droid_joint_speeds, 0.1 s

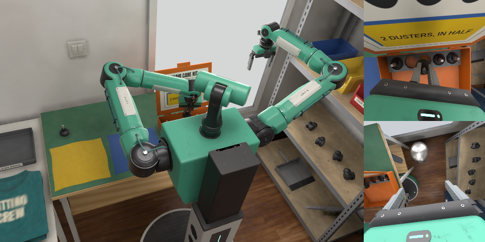R joints -9 117 18 101 118 -92 18, 478 -509 1159, 0 0 -100, 0 -100 0, 110. L joints 106 5 -102 112 -97 75 -87, 449 -109 971, 29 -8 -95, -27 -96 0, 18. Torso joints 600. Base. Camera -635 469 2137, 62 -32 -71, -37 -92 9

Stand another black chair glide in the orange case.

[0.01, -0.01, 0.00, 0.00, 0.00, 0.00, 0.00, 0.00, -0.16, -0.05, -0.15, -0.09, -0.18, -0.12, 0.06, 1.00, 0.001, 0.000, 0.000, 0.00]
